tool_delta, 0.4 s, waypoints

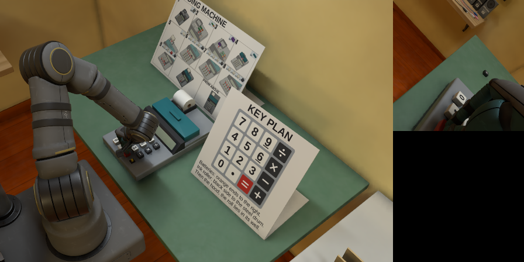R -200 1044 853, 0 100 0, -60 0 80, 0, tips 13 34 104, 15 42 105, 5 37 60. Base. Camera 1101, 1 75 66, 100 -1 0

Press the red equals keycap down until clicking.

R495523480500500514513t499486500i497518500m501500502 B500500500
